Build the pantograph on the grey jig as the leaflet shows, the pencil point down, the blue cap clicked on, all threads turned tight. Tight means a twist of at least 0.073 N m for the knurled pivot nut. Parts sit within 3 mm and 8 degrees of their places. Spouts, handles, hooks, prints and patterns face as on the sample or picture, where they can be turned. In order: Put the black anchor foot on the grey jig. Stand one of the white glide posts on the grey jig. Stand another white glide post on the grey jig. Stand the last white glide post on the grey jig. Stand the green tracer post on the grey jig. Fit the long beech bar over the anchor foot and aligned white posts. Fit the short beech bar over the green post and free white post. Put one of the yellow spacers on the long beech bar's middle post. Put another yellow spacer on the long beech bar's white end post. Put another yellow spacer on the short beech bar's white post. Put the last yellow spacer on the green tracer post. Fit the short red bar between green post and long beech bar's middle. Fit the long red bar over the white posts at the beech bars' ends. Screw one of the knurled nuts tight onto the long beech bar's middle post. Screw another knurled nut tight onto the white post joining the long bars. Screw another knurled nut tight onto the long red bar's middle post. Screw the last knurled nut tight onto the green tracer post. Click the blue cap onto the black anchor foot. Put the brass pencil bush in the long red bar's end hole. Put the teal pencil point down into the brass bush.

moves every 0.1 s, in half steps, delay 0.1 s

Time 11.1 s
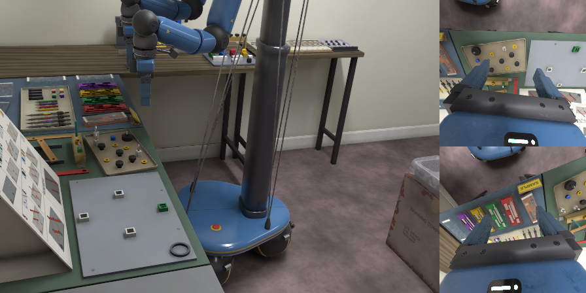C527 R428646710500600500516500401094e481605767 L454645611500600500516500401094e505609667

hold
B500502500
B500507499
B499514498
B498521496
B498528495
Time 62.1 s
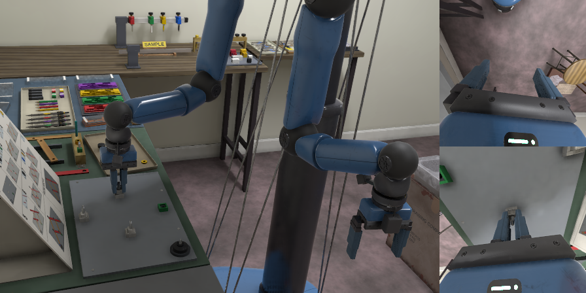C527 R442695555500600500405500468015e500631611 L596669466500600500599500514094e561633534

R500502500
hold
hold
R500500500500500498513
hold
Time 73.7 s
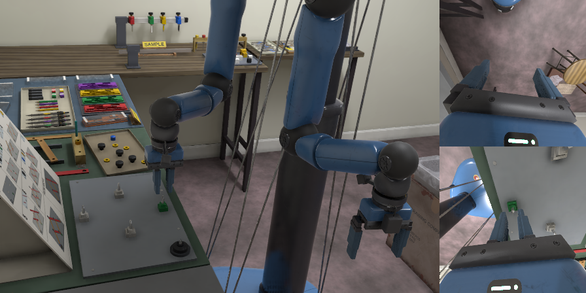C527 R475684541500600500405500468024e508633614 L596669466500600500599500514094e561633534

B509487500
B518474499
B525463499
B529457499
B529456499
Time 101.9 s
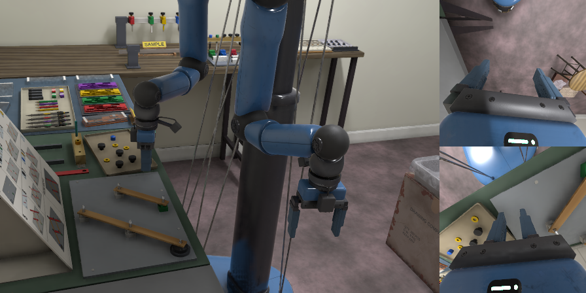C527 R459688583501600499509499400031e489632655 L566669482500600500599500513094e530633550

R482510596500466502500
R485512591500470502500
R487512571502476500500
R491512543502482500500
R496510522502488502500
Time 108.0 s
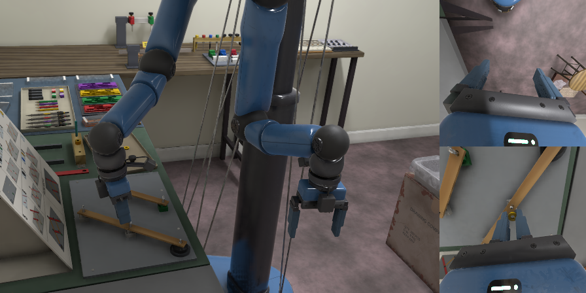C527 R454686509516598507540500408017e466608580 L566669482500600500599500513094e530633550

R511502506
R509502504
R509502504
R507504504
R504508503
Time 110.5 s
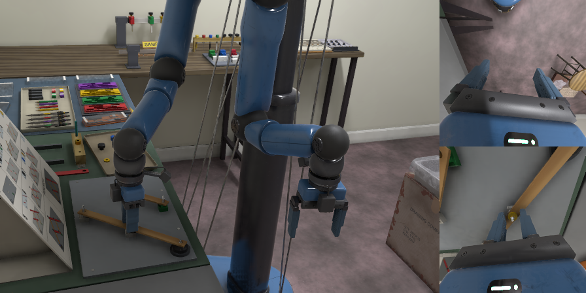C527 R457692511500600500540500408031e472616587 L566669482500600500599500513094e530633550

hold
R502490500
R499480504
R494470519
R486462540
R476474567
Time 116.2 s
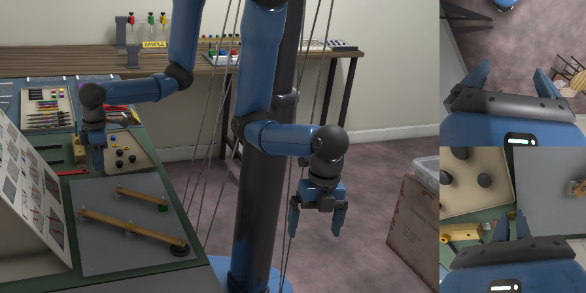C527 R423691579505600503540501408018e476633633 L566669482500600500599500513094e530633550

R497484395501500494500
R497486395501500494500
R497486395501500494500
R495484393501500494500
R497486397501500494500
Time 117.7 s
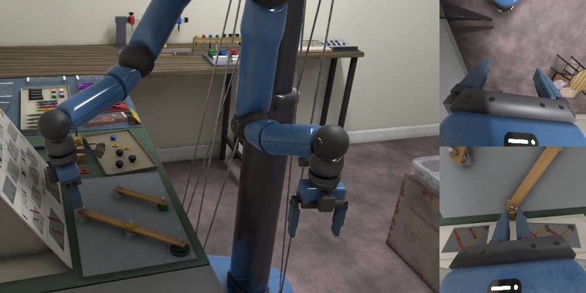C527 R421686523516599507540500408018e451607585 L566669482500600500599500513094e530633550

hold
R502500502
R507500504
R511500504
R511502504
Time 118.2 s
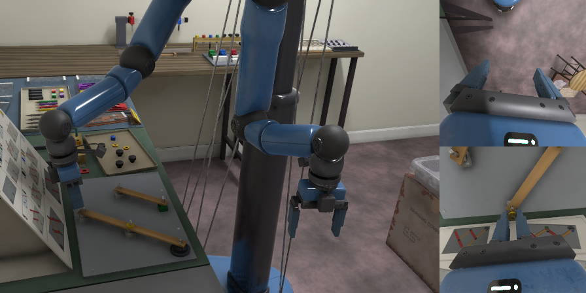C527 R422686523516599507540500408018e451608586 L566669482500600500599500513094e530633550

R509502504
R509500504
R507504504
R504508503
R500510502
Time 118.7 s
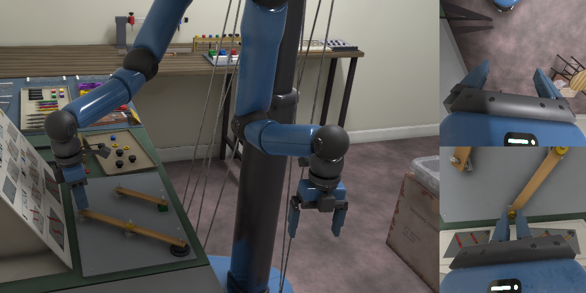C527 R425687524516599507540500408018e453611588 L566669482500600500599500513094e530633550

R498510500
R498508500
R500506500
R504504501
R506502501498500502500
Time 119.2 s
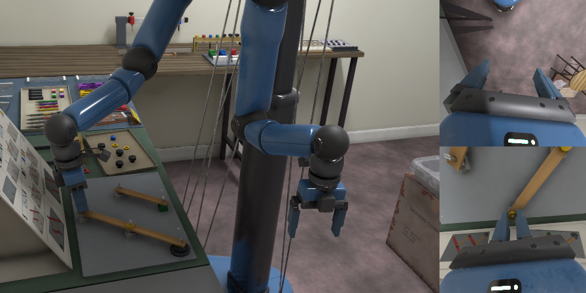C527 R424690524516598507540500408018e453610587 L566669482500600500599500513094e530633550

R502502502496500507500
R500506502496500511500
R500508500493500515500
R498510498492500519500
R500508500492500517500
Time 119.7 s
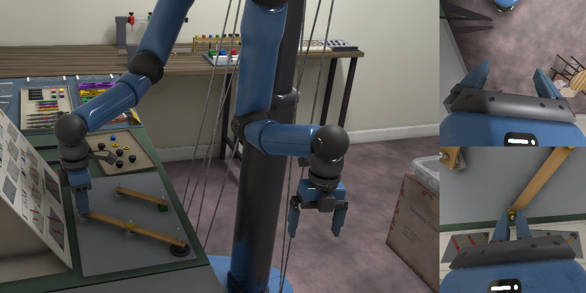C527 R425691524506600502540500408018e457614591 L566669482500600500599500513094e530633550

R500504500
hold
R500500500500500500500
hold
R500500500
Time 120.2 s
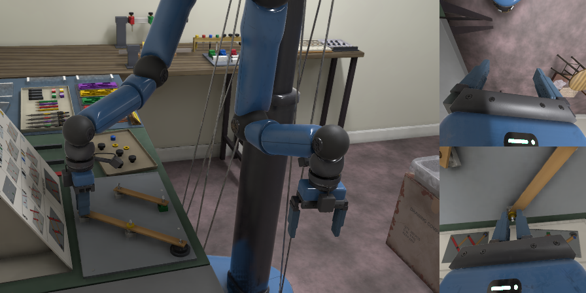C527 R425692524500600500540500408018e460617594 L566669482500600500599500513094e530633550

R500500500500500500514
hold
hold
hold
hold
hold
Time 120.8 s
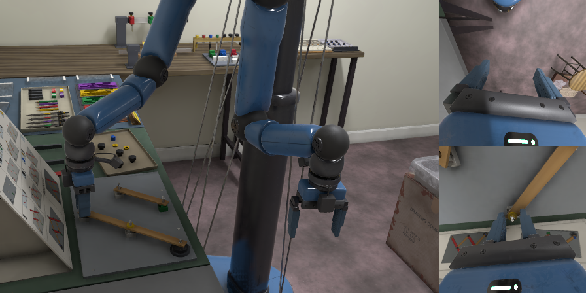C527 R425692524500600500540500408032e460617594 L566669482500600500599500513094e530633550

R500496500
R500486500
R500476508
R503466525
R504466548
R507482575500502500500
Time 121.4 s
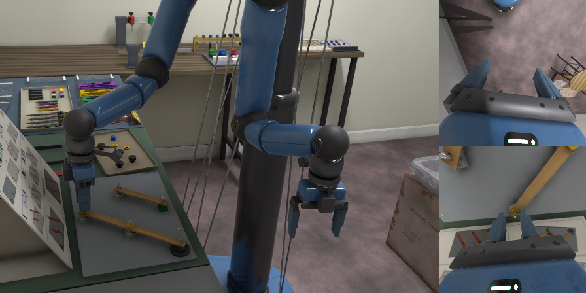C527 R425687526500600500540500408032e461620597 L566669482500600500599500513094e530633550

R509496594500504500500
R512504600
R512506600502502500500
R510508598502502500500
R510508598
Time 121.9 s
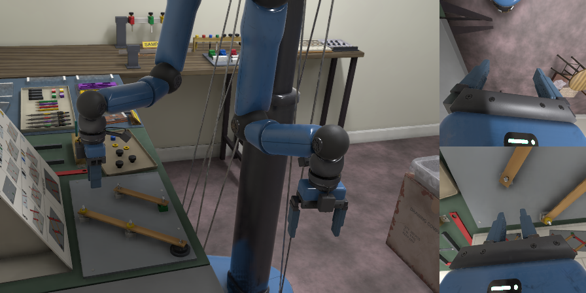C527 R427685551500600499538500408032e470630619 L566669482500600500599500513094e530633550

R510506598500502500500
R510506598500504500500
R510508600
R510508600502502500500
R510506598502502500500
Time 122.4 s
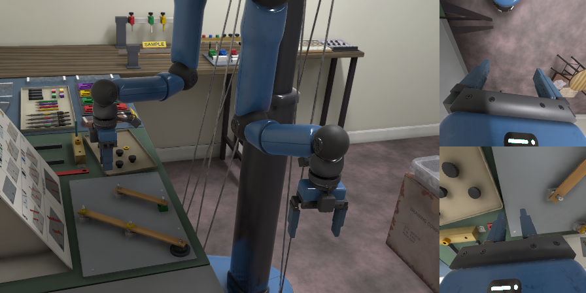C527 R430687579500600499536499407032e483633639 L566669482500600500599500513094e530633550

R511506596502504500500
R510506598
R510506598
R510506598500502500500
R511506596
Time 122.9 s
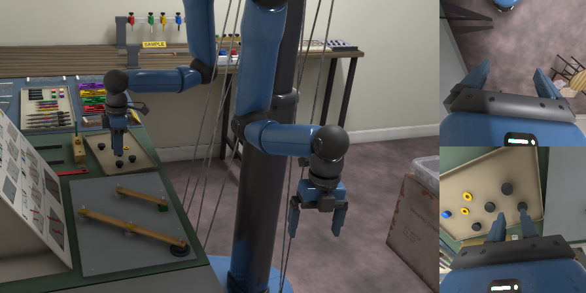C527 R433689606500600499534500406032e500631651 L566669482500600500599500513094e530633550

R510508590502502500500
R507508577
R505510556502502500500
R501512535
R499510516
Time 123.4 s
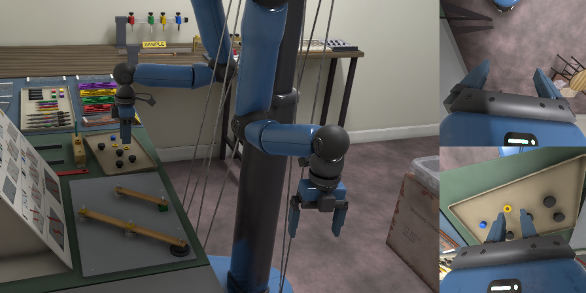C527 R436691629500600499532499405032e514628647 L566669482500600500599500513094e530633550

R499506506
hold
hold
hold
R500506500
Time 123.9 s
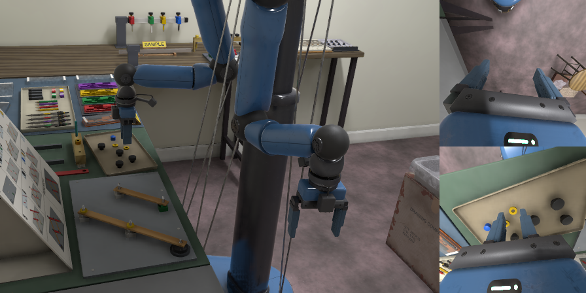C527 R436693631500600500532500405032e514628646 L566669482500600500599500513094e530633550

R500514500
R500522500
R500526500
R500524500
R500516500
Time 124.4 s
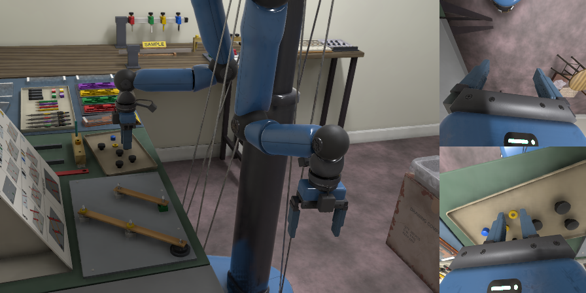C527 R436698631500600500532500405032e514628646 L566669482500600500599500513094e530633550

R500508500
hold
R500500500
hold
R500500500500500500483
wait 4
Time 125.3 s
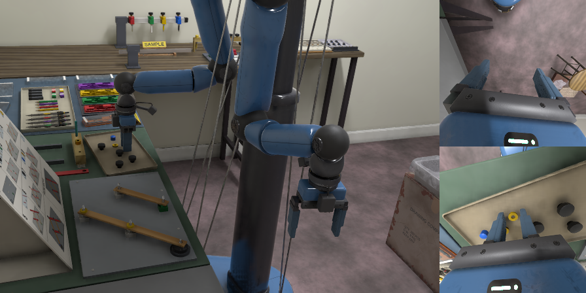C527 R436700631500600500532500405032e513628646 L566669482500600500599500513094e530633550

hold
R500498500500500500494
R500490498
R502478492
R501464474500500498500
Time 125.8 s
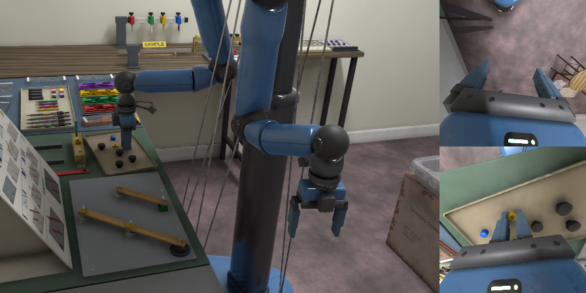C527 R436698630500600500532500405018e514628646 L566669482500600500599500513094e530633550

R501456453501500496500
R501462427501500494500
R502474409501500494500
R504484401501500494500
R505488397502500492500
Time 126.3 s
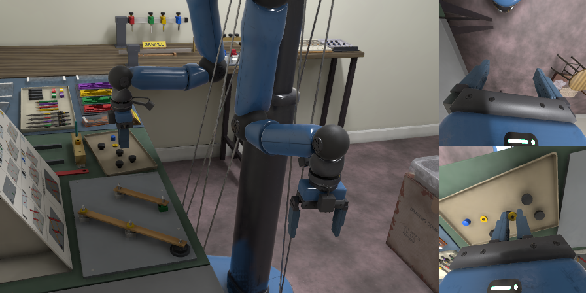C527 R437689612503600502532501405019e505630652 L566669482500600500599500513094e530633550

R503488395500500492500
R503488396500500492500
R505490397502500492500
R505490397501500494500
R503488396501500494500
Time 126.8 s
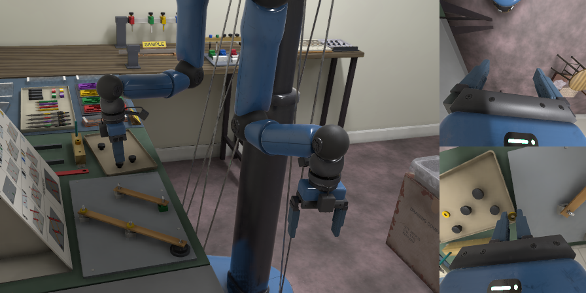C527 R438686584510599504532501405018e486633643 L566669482500600500599500513094e530633550

R502490398502500492500
R503494405499500494500
R504498413499500496500
R503504435501500496500
R501508457501500496500
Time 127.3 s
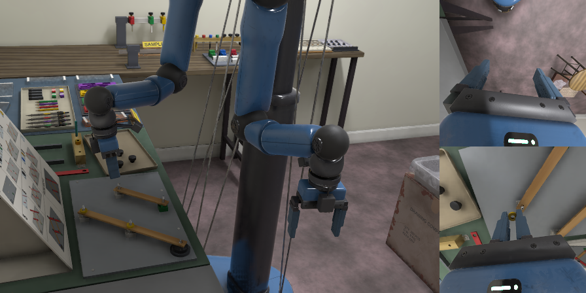C527 R439684557515599506532500405017e473631624 L566669482500600500599500513094e530633550

R500508480
R499506494
hold
hold
hold
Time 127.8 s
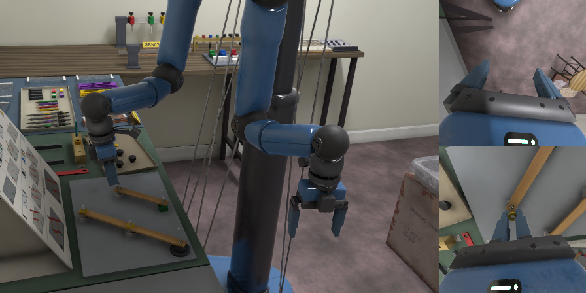C527 R439686553516598506532500405017e470630619 L566669482500600500599500513094e530633550

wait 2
R504500503
R507500504
R509500504
R512500502
R512502502
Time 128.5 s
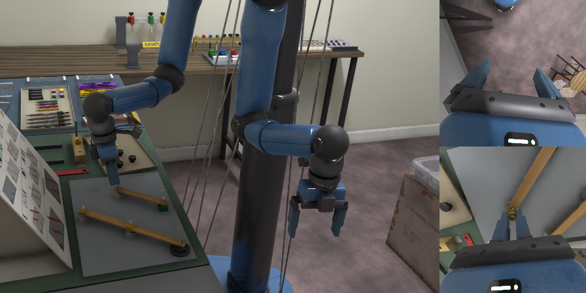C527 R440686554516599506532500405017e471630620 L566669482500600500599500513094e530633550

R511502504
R509504504
R504506501
R498510500
R498510500
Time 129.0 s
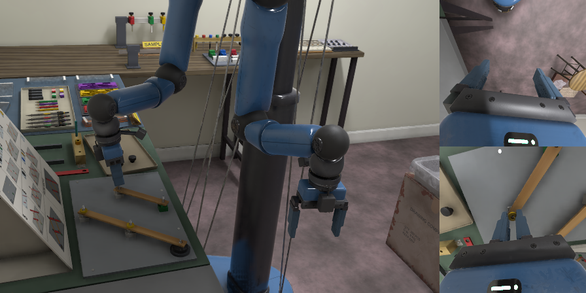C527 R443687555516598506532500405017e472631621 L566669482500600500599500513094e530633550

R498508500
R500506500
R502504500
R506504501
R504502503497500505500
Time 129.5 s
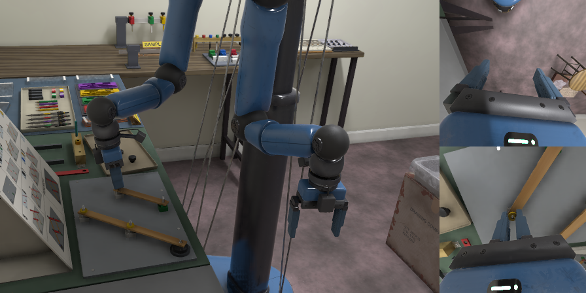C527 R443689555516598506532500405017e472631621 L566669482500600500599500513094e530633550

R500502500496500511500
R498506500495500515500
R500510500494500517500
R500510500494500517500
R500506500496500511500
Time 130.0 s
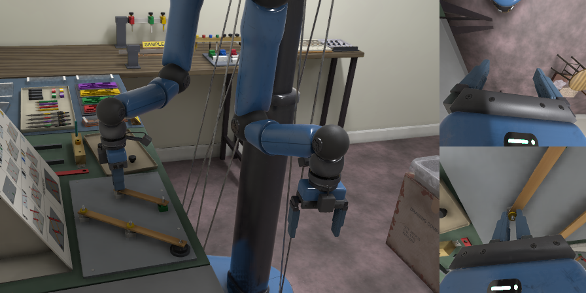C527 R443691555505600502532500405017e475632625 L566669482500600500599500513094e530633550

R500502500497500505500
hold
hold
hold
R500500500500500500514
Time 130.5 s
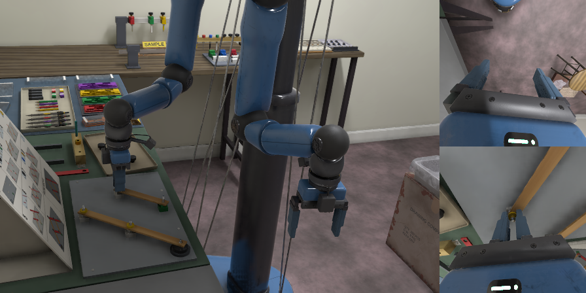C527 R443692555500600500532500405017e477632627 L566669482500600500599500513094e530633550

hold
hold
hold
hold
hold
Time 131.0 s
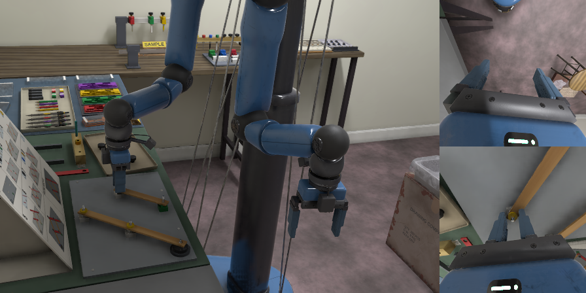C527 R443692555500600500532500405031e477632627 L566669482500600500599500513094e530633550

R500498500
R500490500
R500478502
R496466520
R492458541
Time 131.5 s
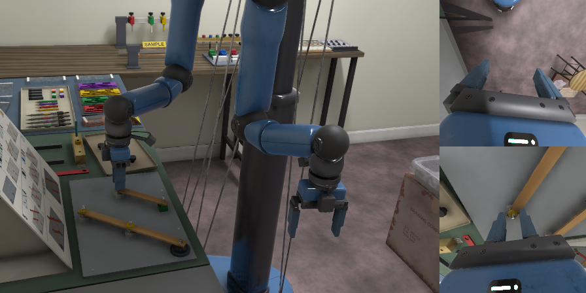C527 R443689555500600500532500405031e477632627 L566669482500600500599500513094e530633550

R486472569
R481494594
R478506606
R478510606
R479512604
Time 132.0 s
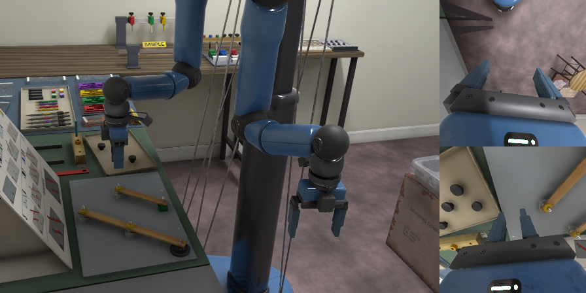C527 R438685578500600499532499405031e484633641 L566669482500600500599500513094e530633550

R477512603
R477510603
R476510605
R476512605502500500500
R478512606
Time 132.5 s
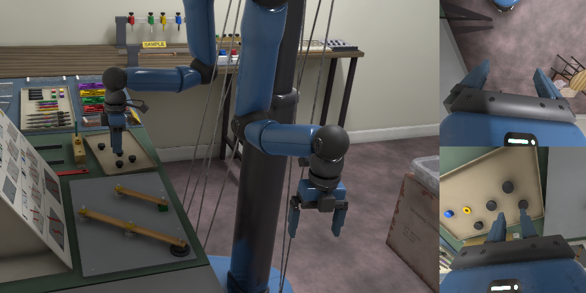C527 R432688607500600499532499405031e498632650 L566669482500600500599500513094e530633550

R479512602
R478512596
R482514576
R487516552
R492512529
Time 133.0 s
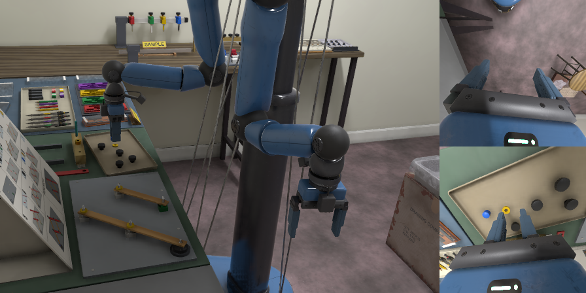C527 R427691631500600499532499405031e506630644 L566669482500600500599500513094e530633550

R498508512
R499504504
hold
hold
R500508500
R500516500
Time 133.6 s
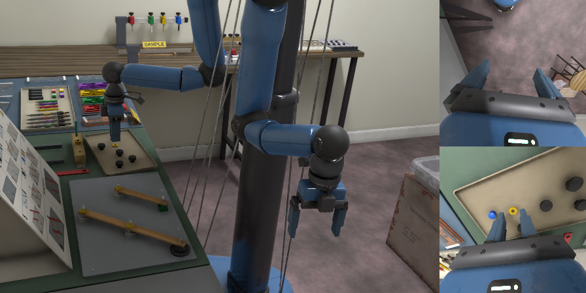C527 R426693634500600500532500405031e505631642 L566669482500600500599500513094e530633550

R500522500
R500526500
R500522500
R500516500
R500508500
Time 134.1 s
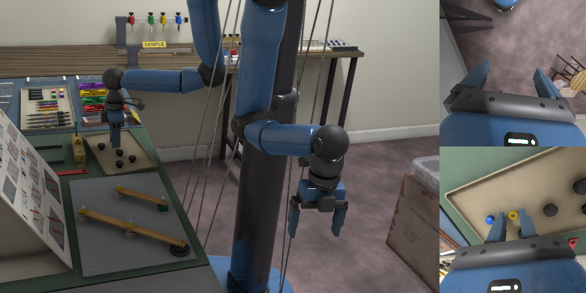C527 R426698634500600500532500405031e505631642 L566669482500600500599500513094e530633550

hold
hold
R500500500
R500500500500500500483
hold
hold
